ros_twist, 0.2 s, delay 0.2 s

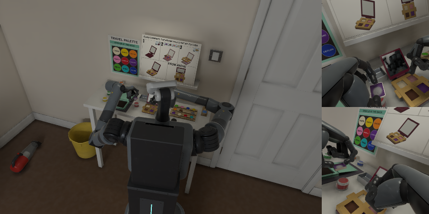R 590 118 65, 20 45 -87, 92 21 32, 0, tips 40 63 87, 25 59 127, 6 47 89, -13 45 90. L 602 249 82, 4 -44 -90, -96 24 -16, 13, tips 17 -25 108, 26 -65 109, 6 -44 69, -13 -41 60. Base. Camera -677 -51 1021, 79 7 -61, 13 -99 6

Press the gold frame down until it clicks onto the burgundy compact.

right_twist: {linear: {x: 0.003, y: 0.004, z: -0.010}, angular: {x: 0.00, y: 0.00, z: 0.00}}
right_gripper: {position: 0.000}
right_thumb: {thumb_x: 0.004, thumb_y: -0.005, thumb_z: 0.007}
right_index: {index_x: 0.000, index_y: 0.000, index_z: 0.000}
right_middle: {middle_x: 0.000, middle_y: 0.004, middle_z: -0.007}
right_ring: {ring_x: -0.002, ring_y: 0.001, ring_z: -0.007}
left_twist: {linear: {x: 0.000, y: 0.000, z: 0.000}, angular: {x: 0.00, y: 0.00, z: 0.00}}
left_gripper: {position: 0.009}
left_thumb: {thumb_x: 0.000, thumb_y: 0.000, thumb_z: 0.000}
left_index: {index_x: 0.000, index_y: 0.000, index_z: 0.000}
left_middle: {middle_x: 0.000, middle_y: 0.000, middle_z: 0.000}
left_ring: {ring_x: 0.000, ring_y: 0.000, ring_z: 0.000}
cmd_vel: {linear: {x: 0.000, y: 0.000}, angular: {z: 0.00}}
